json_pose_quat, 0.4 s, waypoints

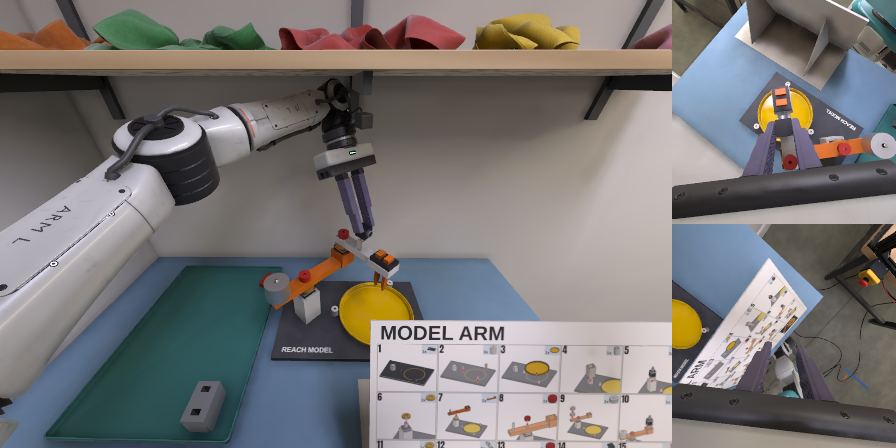R 334 -299 323, 0 0 -100, -65 -76 1, 40. L 569 105 264, -21 -37 -91, -88 48 1, 25. Base. Camera 155 29 530, 80 27 -54, 32 -95 0
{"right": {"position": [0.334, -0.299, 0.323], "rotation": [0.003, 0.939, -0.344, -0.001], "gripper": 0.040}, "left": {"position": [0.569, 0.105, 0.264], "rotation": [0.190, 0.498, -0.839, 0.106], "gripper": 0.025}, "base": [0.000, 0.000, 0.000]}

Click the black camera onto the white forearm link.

{"left": {"position": [0.570, 0.106, 0.257], "gripper": 0.000}}
